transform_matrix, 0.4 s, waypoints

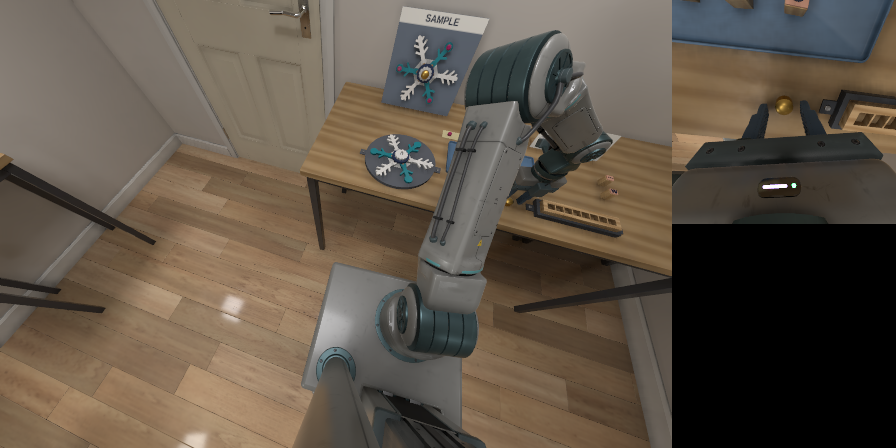R 490 -267 824, 0 -1 -100, 15 -99 1, 45. Base. Head 14 63. Camera -15 166 1407, 44 11 -89, 25 -97 0
matrix: 0.989 0.146 -0.003 0.490 0.146 -0.989 -0.006 -0.267 -0.004 0.005 -1.000 0.824; gripper: 0.045
base: 0.000 0.000 0.000
head: 0.248 1.099

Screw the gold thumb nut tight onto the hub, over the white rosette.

matrix: 0.989 0.148 -0.002 0.490 0.148 -0.989 -0.006 -0.266 -0.003 0.006 -1.000 0.814
